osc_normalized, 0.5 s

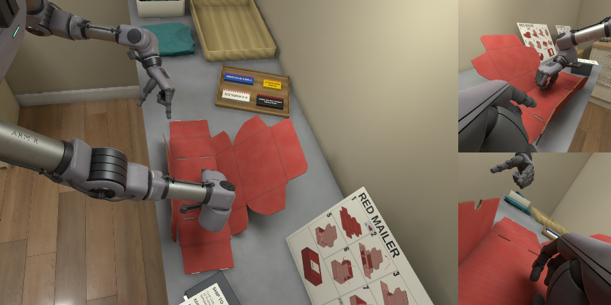R 508 -2 10, -7 38 -92, 9 92 37, 4, tips 6 32 110, 22 57 110, 5 43 74, -11 40 66, -27 38 59. L 335 217 127, -24 -58 -78, -90 43 -4, 71, tips 15 12 123, 26 -105 125, 5 -43 74, -11 -40 66, -27 -37 59. Base. Camera 446 -576 986, 12 59 -80, 99 -3 12

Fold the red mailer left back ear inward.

[-0.131, -0.094, 0.206, -0.068, 0.174, -0.065, 0.43, 0.064, -0.068, -0.004, 0.012, 0.112, 0.000, 0.000, 0.000, 0.000, 0.000, 0.000, 0.000, 0.000, 0.000, 0.000, 0.000, 0.000, 0.000, 0.000, 0.000, 0.000, -0.47, 0.000, 0.000, 0.000, 0.000, 0.000, 0.000, 0.000, 0.000, 0.000, 0.000, 0.000, 0.000, 0.000, 0.000, 0.000, -0.001, -0.001, -0.001]
